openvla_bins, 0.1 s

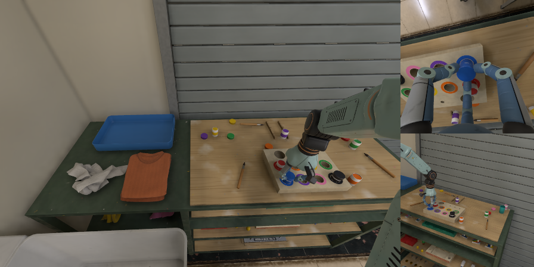R 338 157 621, 0 72 69, -78 -43 46, 30, tips 0 -25 145, 19 10 145, -20 12 145. Base. Camera 622, 0 -73 -69

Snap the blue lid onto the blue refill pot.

128 130 130 128 128 128 32 128 122 130 135 132 130 121 132 130 128 128 128
